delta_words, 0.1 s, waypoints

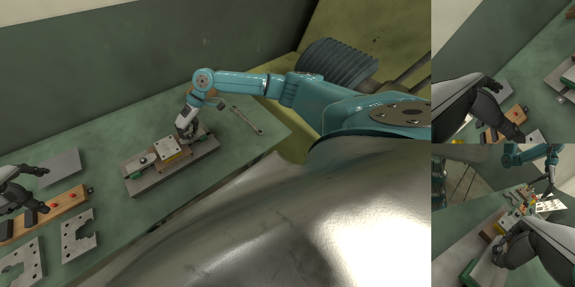R -106 485 331, 1 100 0, -78 1 -62, 15, tips 15 25 125, 16 68 125, 7 43 73. L -458 390 89, 0 100 0, 55 0 -83, 96, tips 15 12 123, 21 -106 124, 4 -106 125. Base. Head -34 59. Camera 1441, 0 86 51, 100 0 0

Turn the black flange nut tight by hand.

R left 1 near 1 ccw 36 close 1t500500500i499500501m500500499 L near 1 B500500500 E502499
